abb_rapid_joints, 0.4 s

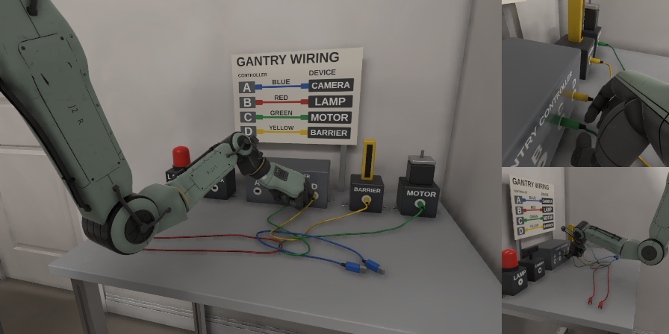R joints 15 9 97 -31 -71 87, 635 -237 32, 50 -1 -87, -2 -100 0, 8, tips 22 37 129, 24 75 130, 8 53 89, -14 48 80. Torso joints 666. Base. Camera -196 -396 398, 90 31 -29, 32 -95 -3
MoveAbsJ [14.8,9.1,96.7,-31.0,-71.3,87.1], vmax, fine, tool0;
g_MoveTo 7.7;
Set_thumb [22.1,37.2,129.0];
Set_index [23.8,75.4,130.3];
Set_middle [8.2,52.7,89.1];
Set_ring [-13.5,48.1,80.0];
Set_torso [666.4];
Set_base [0.0,0.0,0.0];

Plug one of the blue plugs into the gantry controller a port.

MoveAbsJ [15.5,7.4,104.8,-29.7,-76.5,83.2], vmax, fine, tool0;
g_MoveTo 12.6;
Set_thumb [22.1,33.3,129.0];
Set_index [22.8,79.4,130.3];
Set_middle [8.2,52.7,89.2];
Set_ring [-13.6,48.9,79.3];
Set_base [-0.1,0.0,0.0];
